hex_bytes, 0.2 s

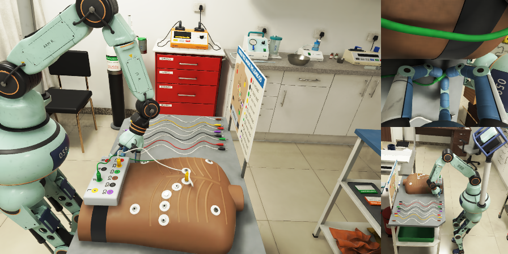R -225 626 745, -38 86 -33, -89 -26 36, 10, tips 0 -13 132, 11 6 132, -11 7 132. Base. Camera 631, 3 50 86, 100 -6 0

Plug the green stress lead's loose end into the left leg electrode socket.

80A8047ED81A80F7D1FFF800800800800800800800800800800800800
